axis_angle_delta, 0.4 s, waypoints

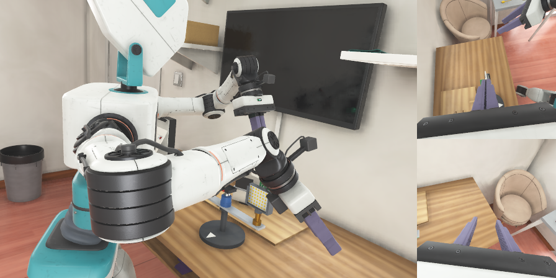R 507 -319 253, 67 0 -74, 0 -100 0, 54. L 457 -28 342, 24 -35 -90, -85 -53 -2, 2. Base. Camera 150 -849 600, 16 95 -26, 99 -14 9

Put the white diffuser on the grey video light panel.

right position: 0.0 0.0 0.0; rotation: 0.84 0.20 0.50 0.1
left position: -0.2 -0.8 -1.8; rotation: -0.49 0.87 -0.11 1.0; gripper: 0.0
